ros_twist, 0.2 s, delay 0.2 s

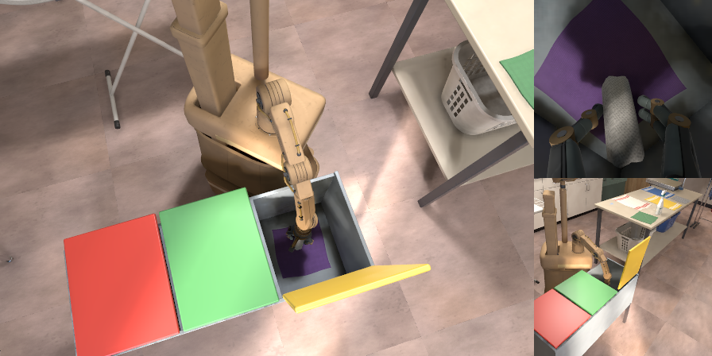R 310 -251 370, 1 -12 -99, -100 0 -1, 42, tips 0 -31 122, 10 25 123, -10 27 123. Camera 316 -516 1780, -16 29 -95, 88 47 0

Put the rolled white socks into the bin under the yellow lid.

twist: {linear: {x: -0.001, y: 0.002, z: 0.003}, angular: {x: 0.00, y: 0.00, z: 0.00}}
gripper: {position: 0.048}
thumb: {thumb_x: 0.000, thumb_y: -0.013, thumb_z: 0.002}
index: {index_x: 0.000, index_y: 0.010, index_z: 0.003}
middle: {middle_x: 0.000, middle_y: 0.015, middle_z: 0.002}
